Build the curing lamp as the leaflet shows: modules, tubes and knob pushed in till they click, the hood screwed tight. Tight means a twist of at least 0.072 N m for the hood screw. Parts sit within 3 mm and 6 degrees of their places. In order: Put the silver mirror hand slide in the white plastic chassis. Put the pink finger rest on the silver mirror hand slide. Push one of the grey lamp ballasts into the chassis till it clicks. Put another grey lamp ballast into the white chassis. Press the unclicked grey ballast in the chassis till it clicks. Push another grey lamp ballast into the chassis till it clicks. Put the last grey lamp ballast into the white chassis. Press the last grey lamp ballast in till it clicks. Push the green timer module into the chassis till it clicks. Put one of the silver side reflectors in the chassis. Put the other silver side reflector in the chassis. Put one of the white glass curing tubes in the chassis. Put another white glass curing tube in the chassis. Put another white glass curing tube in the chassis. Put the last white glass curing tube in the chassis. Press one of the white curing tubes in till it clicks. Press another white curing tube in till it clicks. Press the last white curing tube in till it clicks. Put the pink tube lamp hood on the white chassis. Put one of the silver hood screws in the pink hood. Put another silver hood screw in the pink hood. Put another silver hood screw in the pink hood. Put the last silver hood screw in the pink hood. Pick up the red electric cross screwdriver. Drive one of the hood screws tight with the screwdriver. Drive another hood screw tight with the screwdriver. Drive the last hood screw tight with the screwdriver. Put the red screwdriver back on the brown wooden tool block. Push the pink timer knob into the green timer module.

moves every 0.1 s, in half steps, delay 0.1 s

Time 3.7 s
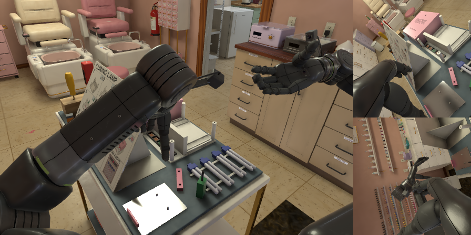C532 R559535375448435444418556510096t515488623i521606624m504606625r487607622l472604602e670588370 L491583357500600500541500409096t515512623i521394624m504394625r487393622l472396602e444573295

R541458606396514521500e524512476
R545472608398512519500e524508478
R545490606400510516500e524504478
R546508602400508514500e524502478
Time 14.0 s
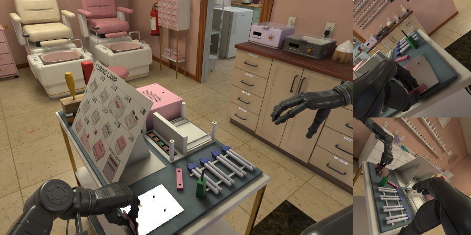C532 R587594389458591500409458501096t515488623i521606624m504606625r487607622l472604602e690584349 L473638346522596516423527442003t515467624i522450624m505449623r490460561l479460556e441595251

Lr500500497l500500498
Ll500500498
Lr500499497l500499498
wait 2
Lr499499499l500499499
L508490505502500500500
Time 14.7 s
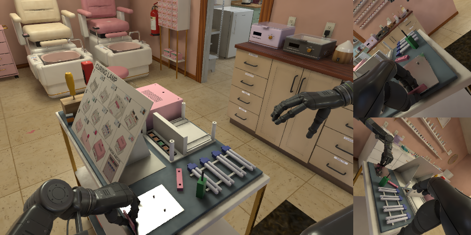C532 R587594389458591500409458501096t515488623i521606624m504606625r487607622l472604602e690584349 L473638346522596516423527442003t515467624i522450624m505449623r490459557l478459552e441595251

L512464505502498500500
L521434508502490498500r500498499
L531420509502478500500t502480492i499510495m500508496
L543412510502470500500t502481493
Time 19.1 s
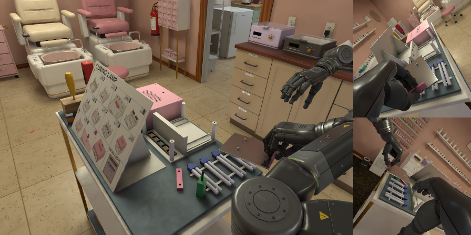C532 R608595429464591478422458454096t515488623i521606624m504606625r487607622l472604602e716584444 L572605374477596516575528440002t516465624i522448625m505448623r490457556l478458551e535581305

B494440550
B494441548
B493445545
B493449542
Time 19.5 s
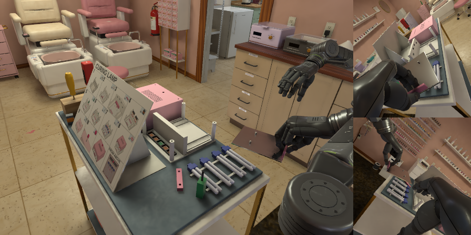C532 R610595442467591473430458442096t515488623i521606624m504606625r487607622l472604602e714585473 L582605381475596512583528452002t516465624i524450624m505448623r490457556l478458551e556581308

B494452540
B495456536
B495462532
B495467528
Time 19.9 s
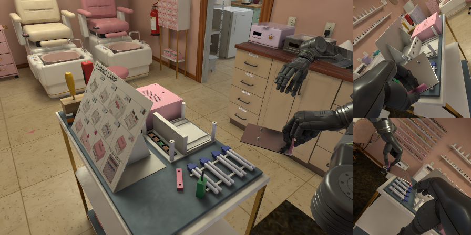C532 R609595451471591469437458435096t515488623i521606624m504606625r487607622l472604602e709585495 L589605388474596509588528462002t516465624i524450624m505448623r490457556l478458551e573581312

B496472523
B497477518
B498483514
B498489509
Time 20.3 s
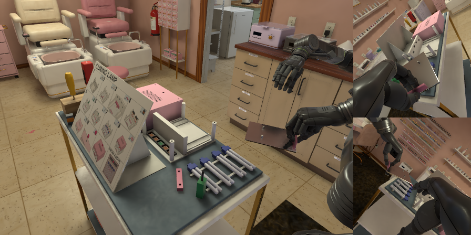C532 R609595456473591467442458431096t515488623i521606624m504606625r487607622l472604602e705585509 L592605392473596508590528468002t516465624i524450624m505448623r490457556l478458551e582581316

B499495505
B500497502
B502494504
Li496511495 B504489509
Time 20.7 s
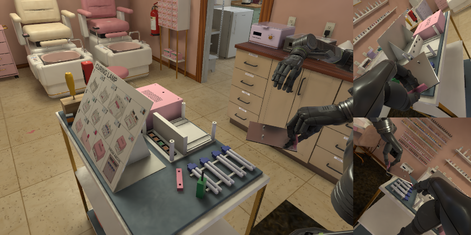C532 R608594457473591467443458430096t515488623i521606624m504606625r487607622l472604602e703585512 L593605393473596507591528469002t516465624i524450624m505448623r490457556l478458551e585581317

B507483514
B509477518
B510473521
B512468525
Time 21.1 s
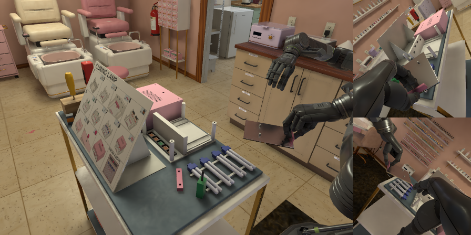C532 R603595463475591466447458427096t515488623i521606624m504606625r487607622l472604602e695584523 L591605398473596506593528474002t515465624i524449624m505448623r490457556l478458551e587581322

B514463529
B516459533
B517455536
B519451539
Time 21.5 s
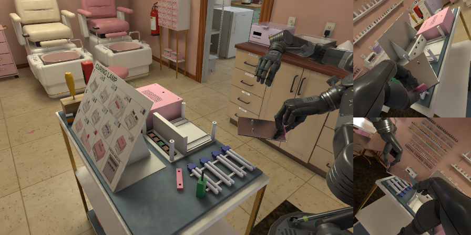C532 R594594472478591464453458422096t515488623i521606624m504606625r487607622l472604602e683584537 L587605406472596504594528482002t515465624i524449624m505448623r490457556l478458551e589581329

Li496512494 B520448541
B522445543
B523443546
Lt503481493i499511494 B524441548
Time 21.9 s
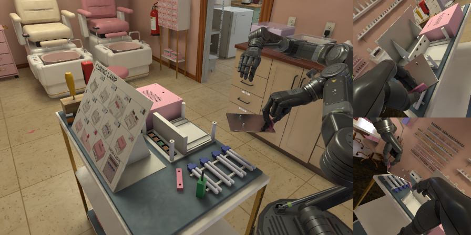C532 R578594484483591461463458417096t515488623i521606624m504606625r487607622l472604602e659584559 L580605418472596500596528494002t515465624i521449624m505449623r490457556l478458551e592581341

B525438550
B526437550
B526437550
B526436551
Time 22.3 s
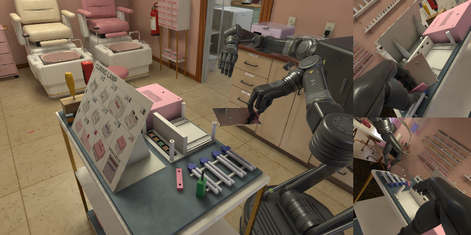C532 R555595497490591459478458412096t515488623i521606624m504606625r487607622l472604602e618584586 L568605431473596495596527510002t515465624i522449624m505449623r490457556l478458551e594581359

B526436551
B526437551
B525438550
B524440548
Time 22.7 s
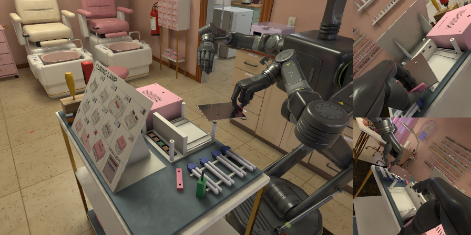C532 R537595504496591458490458410096t515488623i521606624m504606625r487607622l472604602e591583599 L559604441473596491593528523002t515465624i522449624m505449623r490457556l478458551e594581369

B523441546
B523444545
R497498484 B522447543
R499498486 B520450540
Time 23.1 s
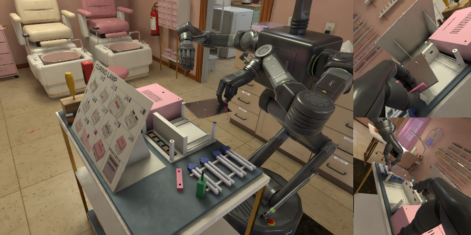C532 R516595508501591458503458409096t515488623i521606624m504606625r487607622l472604602e554585609 L546605448475596488589528536002t515465624i522449624m505449623r490457556l478458551e593581381

R499498490 B518453537
B517456535
R499498492 B515461531
B513466527
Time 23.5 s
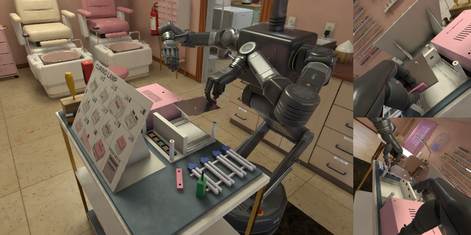C532 R499595508506591458513458410096t515488623i521606624m504606625r487607622l472604602e524586613 L535605453477596485584527546002t515465624i522449624m505449623r490457556l478458551e589581393

B511471523
Lt502482494 B509476520
R493504509 B507480516
R498502504 B505485511
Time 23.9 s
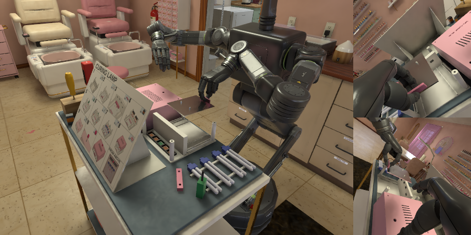C532 R489595508509591459519458411096t515488623i521606624m504606625r487607622l472604602e506585615 L530605456478596484581528552002t515465624i522449624m505449623r490457556l478458551e584581401

B503491507
hold
hold
hold
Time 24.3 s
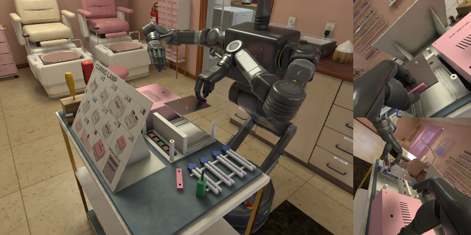C532 R486595508510591459521458412096t515488623i521606624m504606625r487607622l472604602e501585616 L528605456478596483580528553002t515465624i522449623m505449623r490457556l478458551e583581403

hold
hold
hold
Lt501481493
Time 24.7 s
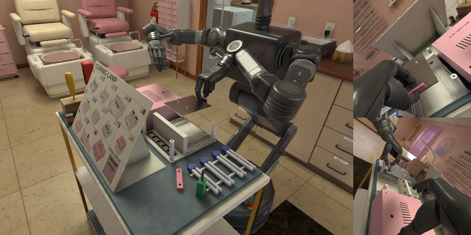C532 R486595508510591459521458412096t515488623i521606624m504606625r487607622l472604602e501585616 L527605456478596483580528553002t515465624i522449623m505449623r490457556l478458551e582581404

hold
hold
hold
hold
L502520498e504498498
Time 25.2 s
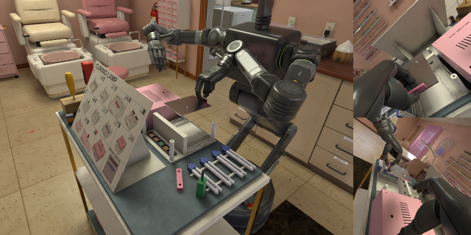C532 R486595508510591459521458412096t515488623i521606624m504606625r487607622l472604602e501585616 L528605456478596483580528553002t515465624i522449623m505449623r490457556l478458551e583581403

L502544498502498500500e508496495
L504564496504496500500e511494493
L504574496504494500500e506508497
L502574496e506524499
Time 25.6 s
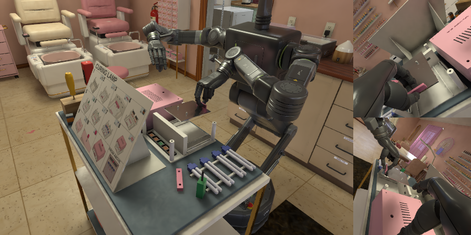C532 R486595508510591459521458412096t515488623i521606624m504606625r487607622l472604602e501584616 L528613456478596484579527554002t515465624i522449623m505449623r490457556l478458551e584580403

L502564498502498500500e506532501
L500548496502498500500e508528501
L500534496e506520501
L500518498
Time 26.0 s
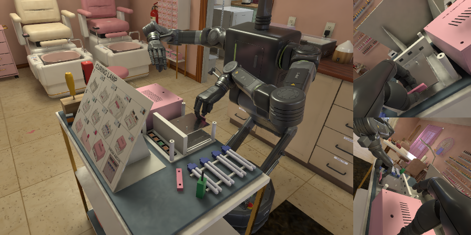C532 R486595508510591459521458412096t515488623i521606624m504606625r487607622l472604602e501584616 L528627455479597485578526557002t515465624i522449623m505449623r490457556l478458551e585585402

L502506498
hold
hold
hold
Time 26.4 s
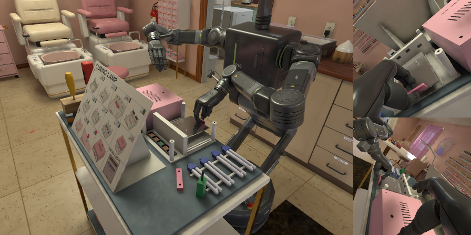C532 R486595508510591459521458412096t515488623i521606624m504606625r487607622l472604602e501584616 L527630455479597485578526557002t515465624i522449623m505449623r490457556l478458551e586587403

hold
hold
L502494500
hold
L502494500
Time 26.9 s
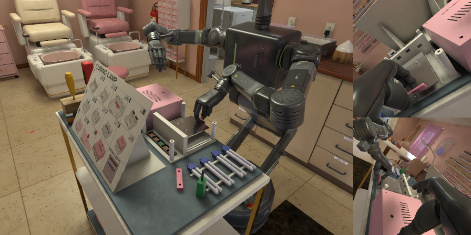C532 R486595508510591459521458412096t515488623i521606624m504606625r487607622l472604602e501584616 L527629455479597485578526557002t515465624i522449623m505449623r490457556l478458551e586587403

hold
hold
hold
L500512498508498505500
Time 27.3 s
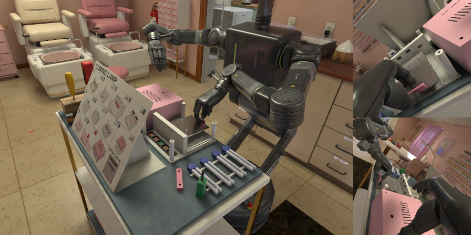C532 R486595508510591459521458412096t515488623i521606624m504606625r487607622l472604602e501584616 L527629455479597485578526557002t515465624i522449623m505449623r490457556l478458551e586586403

L496524498513496507500
L496530498512496505500
L498522498506498502500
L502514496
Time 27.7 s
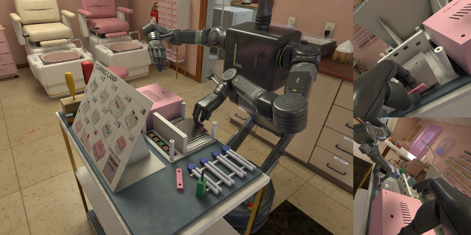C532 R486595508510591459521458412096t515488623i521606624m504606625r487607622l472604602e501584616 L526634455477597491576524560002t515465624i522449623m505449623r490457556l478458551e589590402

L505504492
L507498491
L507498491
L504500494496500498500
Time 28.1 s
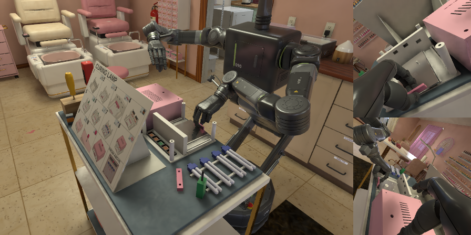C532 R486595508510591459521458412096t515488623i521606624m504606625r487607622l472604602e501584616 L527635454476597492576524561002t515465624i522449623m505449623r490457556l478458551e591591401

L502504498492500495500
L500504500491500493500e477492508
L498504500491502493500
L498502500
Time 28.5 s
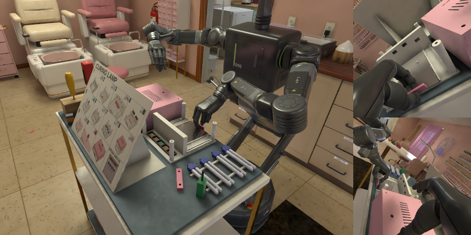C532 R486595508510591459520458412096t515488623i521606624m504606625r487607622l472604602e501584616 L527636454480597487577524559002t515465624i522449623m505449623r490457556l478458551e589591402

L498500500498502500500
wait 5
L500500500
hold
hold
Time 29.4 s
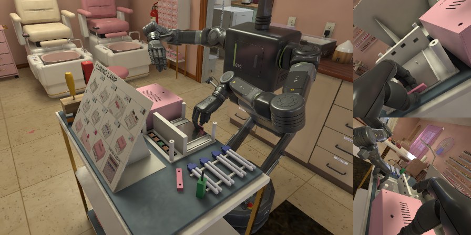C532 R486595508510591459521458412096t515488623i521606624m504606625r487607622l472604602e501585616 L526636454480597486578524558002t515465624i522449623m505449623r490457556l478458551e587590402

hold
Lt500491497i500506498m500504498
Lt501500500i500501500m500501500
Lt500501500i500499500m500499500
Lt500501500i500498500m500498500
Lt500502500i500498500m500498500
L502500498t500502500i500497500m500497500
Lt500506500i500492501m500491501r500502504l501502502
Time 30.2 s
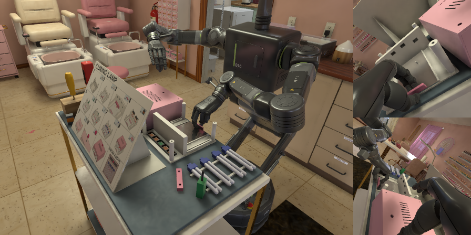C532 R486595508510591459521458412096t515488623i521606624m504606625r487607622l472604602e501585616 L526637454480597486578524558008t515469624i522446624m505445623r490457556l478458551e587590403

Lt500503500i501491501m501491501l500501503
Li501492501m501493501r500502507l500502506
Lm501496501
Lr500500504l500500503
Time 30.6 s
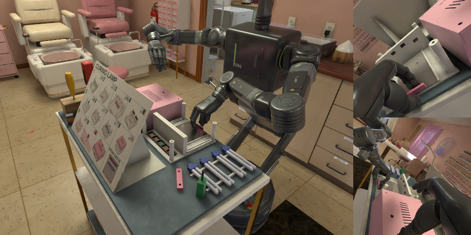C532 R486595508510591459521458412096t515488623i521606624m504606625r487607622l472604602e501585616 L526637454480597486578524558021t515472624i523437625m506436625r490459562l478460556e587590402

Lr500500502l501500502
Li500499500r500500502
hold
Ll500500501
hold
L502486500
L502466500
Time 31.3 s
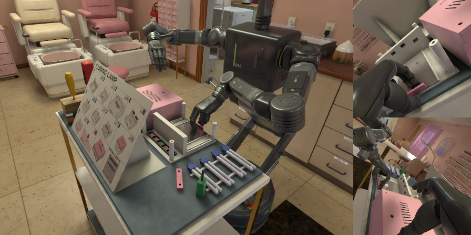C532 R486595508510591459521458412096t515488623i521606624m504606625r487607622l472604602e501585616 L526637454480597486578524558022t515472624i523435625m506435625r490459566l478461559e587590402

L502444500
L502430500e493458493
L502424498e492452495
L502422498e492446495
